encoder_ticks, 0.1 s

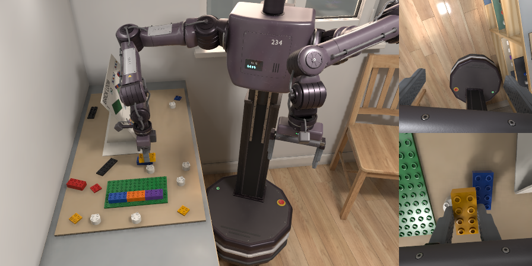R joints 60 79 -78 109 -74 -10 5, 379 -380 871, -1 2 -100, -93 -38 0, 31. L joints 131 25 -125 95 -72 35 154, 509 142 1114, 0 0 -100, 0 -100 0, 110. Torso joints 770. Base. Camera 1220 86 1730, -75 -23 -62, -29 96 0
2725,2950,1156,3283,1207,1935,2105,31,3540,2338,630,3131,1224,2446,3798,110,770,0,0,2048

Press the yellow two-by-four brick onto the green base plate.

2783,2873,1130,3142,1186,1956,2045,0,3539,2338,630,3131,1225,2445,3799,110,770,0,0,2048
